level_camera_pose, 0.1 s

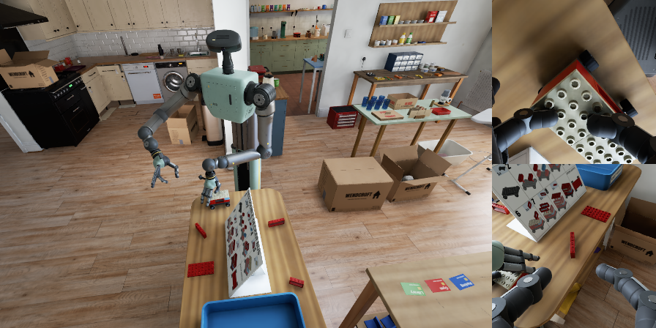R -439 809 937, 54 56 -63, -75 -2 -66, 47, tips 0 -33 144, 23 102 129, 0 31 146, -23 102 129. L -231 1007 992, 1 100 -6, 56 4 83, 26, tips 0 21 123, 23 -82 143, 0 -23 129, -23 -86 142. Base. Camera 1883, -2 61 79, 100 3 0
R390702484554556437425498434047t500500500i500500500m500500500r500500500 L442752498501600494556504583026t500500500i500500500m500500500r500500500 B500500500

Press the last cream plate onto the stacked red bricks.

R390702484554556437425499434047 L443756498502600494556504583011t500499505i500499500m500508500r500495496
